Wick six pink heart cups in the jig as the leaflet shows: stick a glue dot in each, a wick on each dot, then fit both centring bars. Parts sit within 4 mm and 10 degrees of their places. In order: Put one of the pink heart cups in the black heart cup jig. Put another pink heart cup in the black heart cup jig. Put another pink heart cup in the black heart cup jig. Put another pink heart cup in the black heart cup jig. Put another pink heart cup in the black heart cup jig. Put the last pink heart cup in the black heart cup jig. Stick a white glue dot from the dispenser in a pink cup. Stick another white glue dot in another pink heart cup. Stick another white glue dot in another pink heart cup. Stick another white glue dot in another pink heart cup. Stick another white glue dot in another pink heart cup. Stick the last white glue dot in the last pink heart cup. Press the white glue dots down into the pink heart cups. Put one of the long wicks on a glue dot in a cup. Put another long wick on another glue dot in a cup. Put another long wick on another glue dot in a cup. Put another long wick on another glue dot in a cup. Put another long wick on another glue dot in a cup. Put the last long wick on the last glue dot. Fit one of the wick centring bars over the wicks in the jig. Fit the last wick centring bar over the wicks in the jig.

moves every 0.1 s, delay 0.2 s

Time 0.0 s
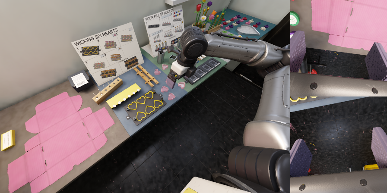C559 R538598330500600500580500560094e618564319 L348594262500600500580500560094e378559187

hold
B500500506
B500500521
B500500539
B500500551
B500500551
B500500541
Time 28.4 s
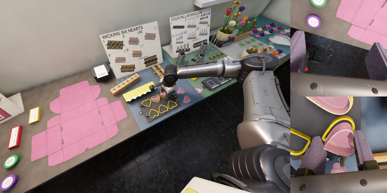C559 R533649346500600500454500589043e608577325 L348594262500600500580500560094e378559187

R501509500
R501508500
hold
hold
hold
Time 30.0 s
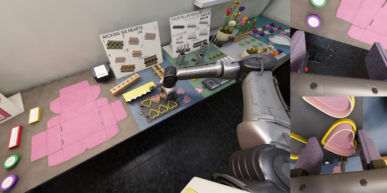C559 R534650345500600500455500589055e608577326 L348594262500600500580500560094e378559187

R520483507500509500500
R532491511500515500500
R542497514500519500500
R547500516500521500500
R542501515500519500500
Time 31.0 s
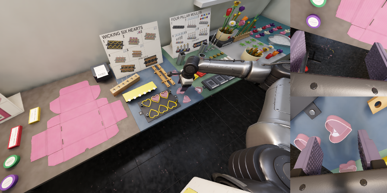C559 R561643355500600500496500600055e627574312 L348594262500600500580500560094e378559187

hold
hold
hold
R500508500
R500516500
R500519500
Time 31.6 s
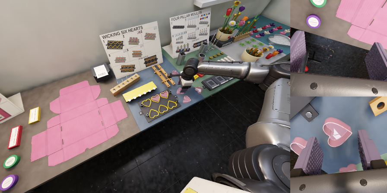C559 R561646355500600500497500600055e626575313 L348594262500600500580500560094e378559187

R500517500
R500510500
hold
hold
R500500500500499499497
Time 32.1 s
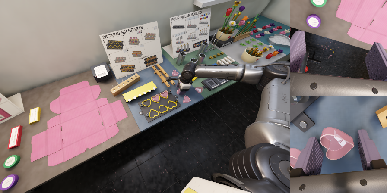C559 R561654355500600500497500600055e625577314 L348594262500600500580500560094e378559187

R500500500
R500500500500500500500
hold
hold
R500500500500500500497
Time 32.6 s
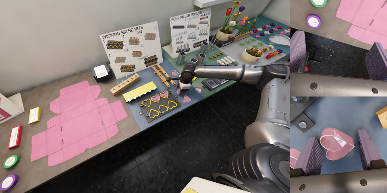C559 R561654355500600500496500600054e625577314 L348594262500600500580500560094e378559187

hold
R500500500500500500497
hold
R500500500500500500497
hold
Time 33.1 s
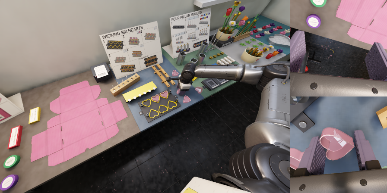C559 R561654355500600500496500600046e625577314 L348594262500600500580500560094e378559187

R500500500500500500497
hold
R500500500500500500497
R500498500500500500497
R500488500
R499477499500500500497
R496472497
R492472493
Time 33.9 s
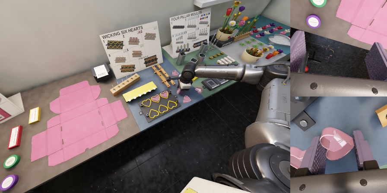C559 R561653355500600500496500600043e625576314 L348594262500600500580500560094e378559187

R484476486500496500500
R476482480500493500500e494495506
R468490473500491500500e487495512
R462496468500490500500
R460500466500490500500
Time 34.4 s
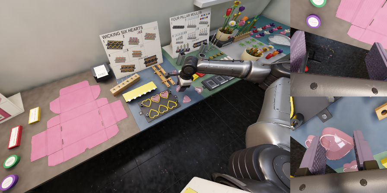C559 R555639350500600500491500600043e625574313 L348595262500600500580500560094e378559187

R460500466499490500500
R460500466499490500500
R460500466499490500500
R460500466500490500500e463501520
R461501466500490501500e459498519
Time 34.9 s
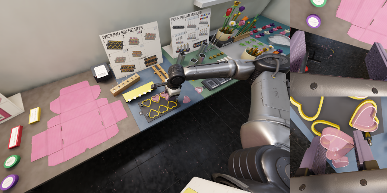C559 R534638332500600500473500596043e613574323 L348595262500600500580500560094e378559187

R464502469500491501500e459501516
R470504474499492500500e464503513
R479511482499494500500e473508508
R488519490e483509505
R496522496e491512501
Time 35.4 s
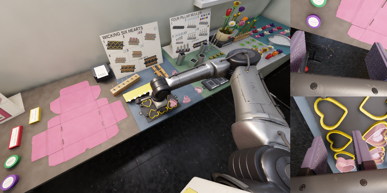C559 R514640316500600500457500590040e592576332 L348595262500600500580500560094e378560187

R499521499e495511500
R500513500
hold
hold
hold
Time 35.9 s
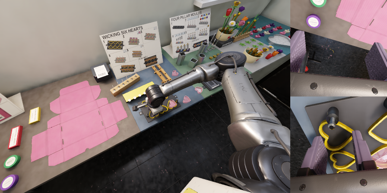C559 R511649313500600499455501589040e587580333 L348595262500600500580500560094e378560187

R500489500500500500513
R501480501500499500500
R504481503500497500500
R510488504500493500500
R518494507500486500500
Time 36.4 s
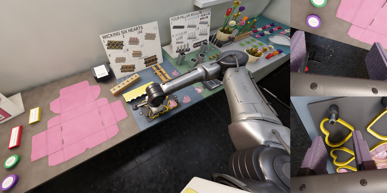C559 R511645313500600499454500589045e588578333 L348594262500600500580500560094e378559187

R526498511500479500500
R534500515500474500500
R539500517500470500500
R542501518500468500500
R540501517500469500500
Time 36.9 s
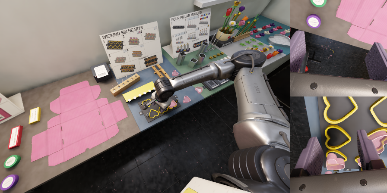C559 R520641317500600499434500575053e601576329 L348594262500600500580500560094e378560187

R534500515501473500500
R527500512501478499500
R517504508500486499500
R508507504500494500500
R502506501
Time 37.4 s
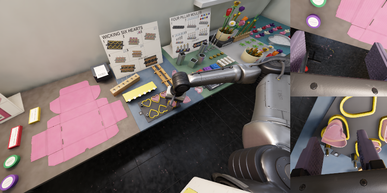C559 R541641326500600500404500528053e620575318 L348595262500600500580500560094e378559187

hold
hold
hold
R501507500500498500500
R501513500500497500500
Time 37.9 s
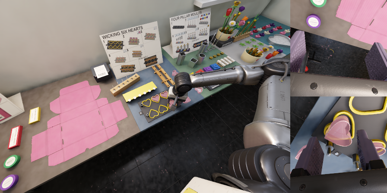C559 R544644327500600500403500523053e621575317 L348595262500600500580500560094e378560187

R501516500
R500513500500499500500
R500508500
hold
hold
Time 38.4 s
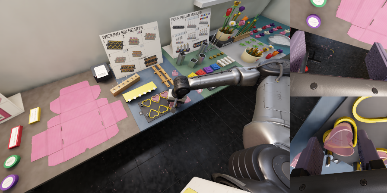C559 R544650327500600500402500520053e621577317 L348594262500600500580500560094e378560187

hold
R500500500500500500485
hold
hold
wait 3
R500494500
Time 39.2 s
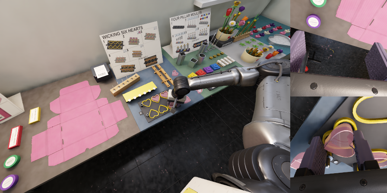C559 R544650327500600500402500520044e620577318 L348595262500600500580500560094e378560187

R500484500500500500493
R498479500500502500504e503493499
R494482500500504500500e497492503
R485489501500509500500
R474495502500516500500
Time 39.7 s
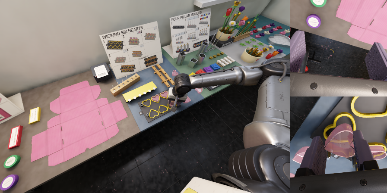C559 R544645327500600500402500521043e621575317 L348594262500600500580500560094e378559187

R463499503500522500500
R455500503500527500500
R451500503500530500500
R449500503500531500500
R452500503500530501500
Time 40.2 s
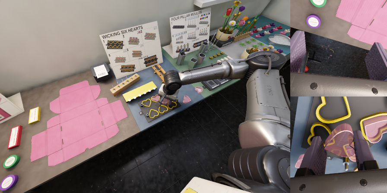C559 R529641328501600500414501551043e607574326 L348594262500600500580500560094e378559187

R458500503500527501500
R468503502500521500500
R479507501500513500500
R489513501500507500500
R497518500e493505501
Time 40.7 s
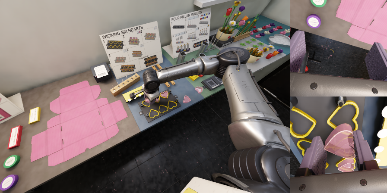C559 R507642330500600500447500585043e584576334 L348594262500600500580500560094e378559187

R500516500
R500507500
hold
hold
hold
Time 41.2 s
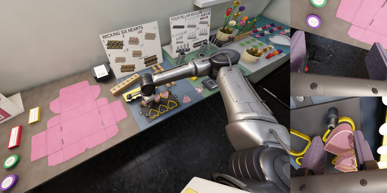C559 R502649330500600499455501589043e580578335 L348594262500600500580500560094e378559187

R501507500
R501512500
R501510500500499500500
hold
hold
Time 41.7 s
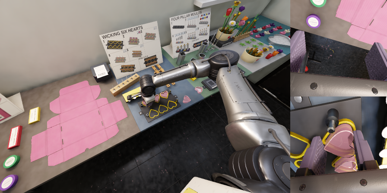C559 R503651330500600500455501589043e580579335 L348594262500600500580500560094e378559187

R500501500500500500513
hold
hold
hold
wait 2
R500498500
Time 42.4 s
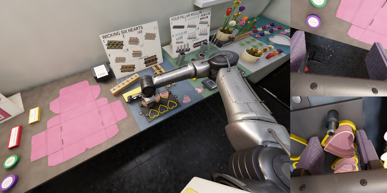C559 R503652330500600499454501589055e580580335 L348594262500600500580500560094e378559187

R500488500
R501477500500501500500
R505476501500503500500
R509481501500506500500
R512488501500512500500
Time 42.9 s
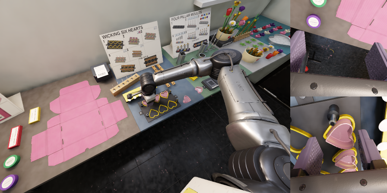C559 R503646330500600500455500589056e581578335 L348594262500600500580500560094e378559187

R514494501500517500500
R519498502500523500500
R525499503500527500500e525497493
R530500504500531500500e528496491
R531500504500533500500
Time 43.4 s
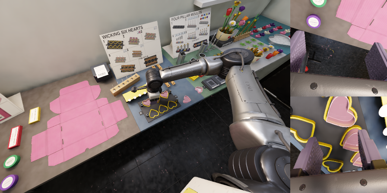C559 R511641331500600500484500599056e590576333 L348594262500600500580500560094e378559187

R532500503499534500500
R532500503499533500500
R532500503500533500500
R532500503500533499500
R532501503500534499500
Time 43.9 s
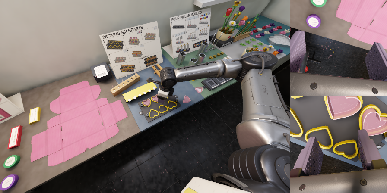C559 R528641332499600500543501590056e606575327 L348594262500600500580500560094e378559187

R531500504500533500500
R531500504500533500500
R532500503500534500500
R532500503500534500500
R532500503500533500500
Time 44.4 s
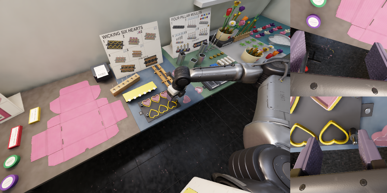C559 R545641334500600500588500548056e621575317 L348594262500600500580500560094e378559187

R532500504500533500500
R532500504500533500500
R530500503500531500500
R526501502500527500500
R518502502500520500500
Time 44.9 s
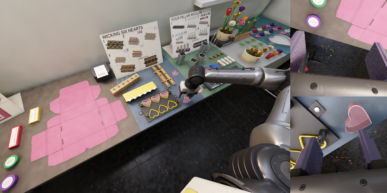C559 R562641336499600500599501488056e634574305 L348594262500600500580500560094e378559187

R511504502500513500500
R505510501500506500500
R502515500
R501512500
hold
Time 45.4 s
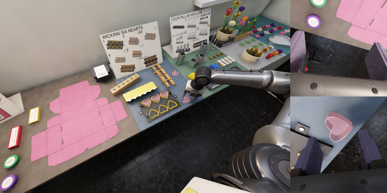C559 R569644336499600500593501462056e638573300 L348594262500600500580500560094e378559187

hold
hold
R500507500
R500515500
R500518499500500499500
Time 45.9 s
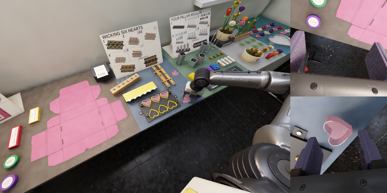C559 R570647336499600500593501462056e638573300 L348594262500600500580500560094e378559187

R500516499
R500509500
hold
hold
R500500500500500500483
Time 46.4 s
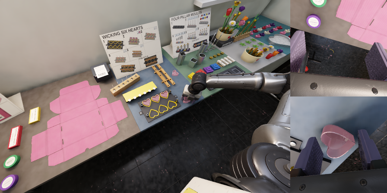C559 R570654336500600500593500462056e636574303 L348594262500600500580500560094e378559187

hold
hold
hold
hold
R500500500500500500492
R500498500
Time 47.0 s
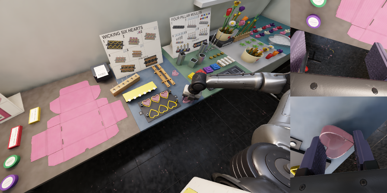C559 R570654336500600500593500462043e636574303 L348594262500600500580500560094e378559187

R500488500
R499477499500500500504
R495471498
R490472496500499500500
R488480496500491500500
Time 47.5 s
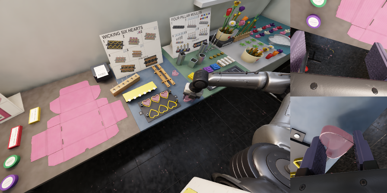C559 R569647336500600501593500462043e637573301 L348594262500600500580500560094e378559187

R488488496499483500500
R487493495499478500500
R485495493500475500500
R480497491500472500500
R476498490500469500500
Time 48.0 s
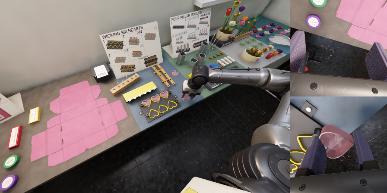C559 R563639334500600500599500487043e636573303 L348594262500600500580500560094e378559187

R473500490500468500500
R472500489500467500500e481500519 Le500500501
R473500489500467500500e479498520
R473499489500467501500
R473500488499467500500
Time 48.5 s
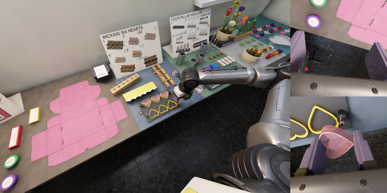C559 R549638328500600500590500544043e628575311 L348594262500600500580500560094e378560187

R472500488499467500500
R472500489500467500500
R472500489500467500500
R473500489500467500500
R473500489500467501500e471500515
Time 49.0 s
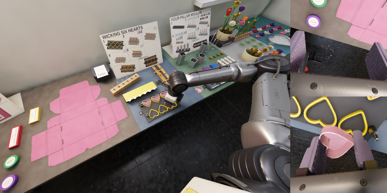C559 R536638323500600500553500585043e616575321 L348594262500600500580500560094e378560187

R472500489500467501500e470497515
R472500489500467500500
R475500490500469500500
R478501491500472500500
R483502492500477500500
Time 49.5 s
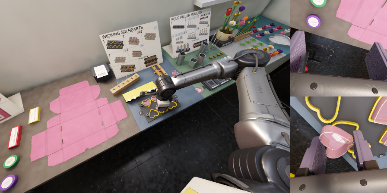C559 R520638317500600500488500599043e600575329 L348594262500600500580500560094e378560187

R488504495500482500500
R491511496500488501500
R493518497500494500500
R496521498500498500500
R498521499
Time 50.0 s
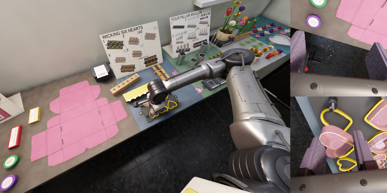C559 R512642313500600500456500590043e590576333 L348594262500600500580500560094e378560187

R500513500
hold
R500500501
hold
hold
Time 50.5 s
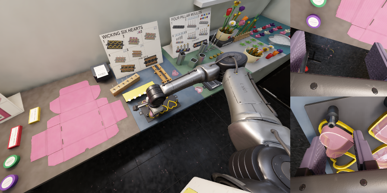C559 R512648313500600500455500589043e588580333 L348594262500600500580500560094e378560187

hold
R501504499
R502507499
R501508499
R500507500
hold
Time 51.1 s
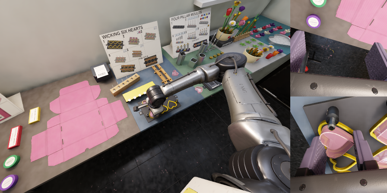C559 R512650313500600500455500589043e588581333 L348594262500600500580500560094e378560187

R500502500
R500501500e500496501
hold
hold
R500501500500499500513
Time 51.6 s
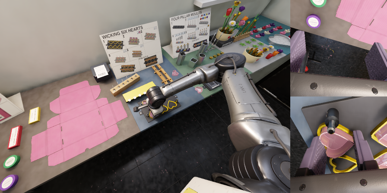C559 R512652313500600500455500589043e588581333 L348594262500600500580500560094e378560187

hold
R500501500500500500500
hold
hold
hold
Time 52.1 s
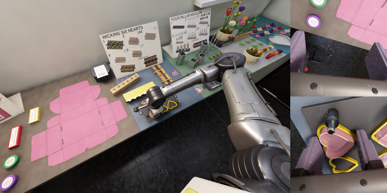C559 R512652313500600500454500589052e587581333 L348594262500600500580500560094e378560187

R500498500
R501487500
R502476501
R508475504500504500500
R516480509500509500500
R529488516500516499500
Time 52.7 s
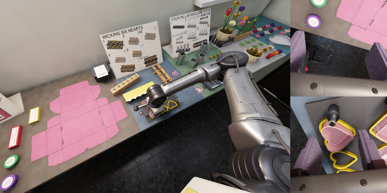C559 R512647313500600500454500589056e589579333 L348594262500600500580500560094e378560187

R541496522500522499500
R548500525500525500500
R550500526500526500500
R550500527500527500500
R550500528500527500500
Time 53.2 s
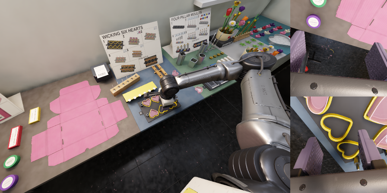C559 R529641322500600500484500599056e609576325 L348594262500600500580500560094e378560187

R550500527500526500500
R550500527500527500500
R550500527500527500500
R550500527500527499500
R550500528500527499500
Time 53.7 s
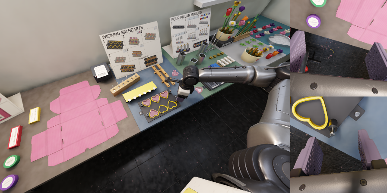C559 R556641336499600500533501594056e630574309 L348594262500600500580500560094e378560187

R550500528500527500500
R551500527500526500500e514500481
R548500526501525500500e510501484
R539501521501521499500e507502490 Le500501499
R528504515500516499500
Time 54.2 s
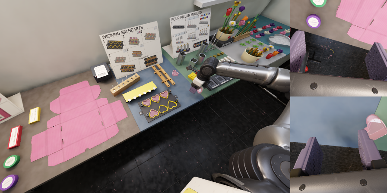C559 R583641351499600499574501567056e640572297 L348594262500600500580500560094e378559187

R515511509500509500500
R506516503
R501511500
hold
hold
